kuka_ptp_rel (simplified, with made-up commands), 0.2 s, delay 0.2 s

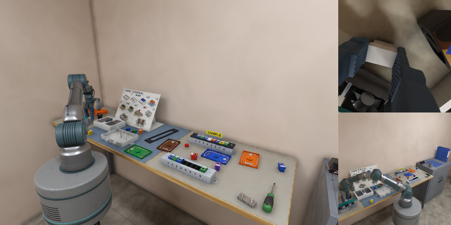R joints -36 54 61 0 65 -146, 606 418 31, 0 0 -100, 4 -100 0, 36. Torso joints 119. Base. Camera -597 -756 597, 89 33 -32, 35 -94 0

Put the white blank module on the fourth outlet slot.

PTP_REL {A1 1.06, A2 -4.98, A3 3.81, A4 0.07, A5 0.08, A6 0.78}
GRIP(26.6)
